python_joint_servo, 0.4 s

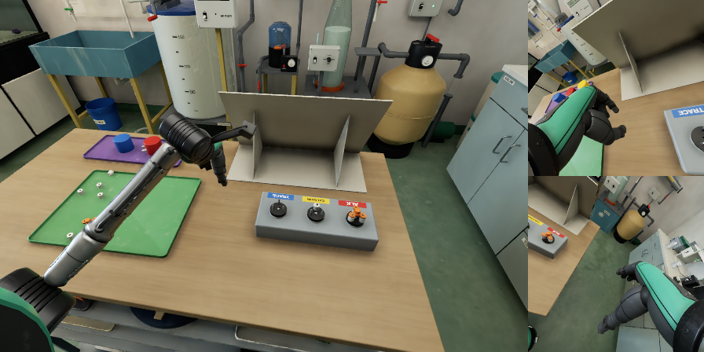R joints 36 112 -26 137 85 -54 44, 381 -321 257, -1 0 -100, 100 0 -1, 96, tips 15 -12 123, 21 106 124, 4 106 125, -13 107 122, -28 104 102. L joints 22 35 -15 115 17 -88 52, 518 264 121, 10 -12 -99, -89 -45 -4, 16, tips 15 -25 124, 15 -69 126, 7 -44 74, -10 -40 66, -21 -39 60. Torso joints 328. Base. Head 17 39. Camera 103 25 532, 71 23 -66, 30 -96 -1
right.servo_j([0.620, 1.959, -0.456, 2.383, 1.477, -0.934, 0.760])
right.gripper.move(0.096)
right.move_thumb(0.015, -0.012, 0.123)
right.move_index(0.021, 0.106, 0.124)
right.move_middle(0.004, 0.106, 0.125)
right.move_ring(-0.013, 0.107, 0.122)
right.move_little(-0.028, 0.104, 0.102)
left.servo_j([0.377, 0.614, -0.262, 2.005, 0.293, -1.545, 0.909])
left.gripper.move(0.016)
left.move_thumb(0.015, -0.025, 0.124)
left.move_index(0.015, -0.069, 0.126)
left.move_middle(0.007, -0.044, 0.074)
left.move_ring(-0.010, -0.040, 0.066)
left.move_little(-0.021, -0.039, 0.060)
torso.move(0.328)
base.move(0.000, 0.000, 0.000)
head.move(0.301, 0.681)

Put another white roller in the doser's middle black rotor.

left.servo_j([0.285, 0.677, -0.092, 1.927, 0.260, -1.494, 1.048])
left.move_index(0.015, -0.068, 0.126)
left.move_middle(0.006, -0.044, 0.074)
left.move_ring(-0.010, -0.040, 0.065)
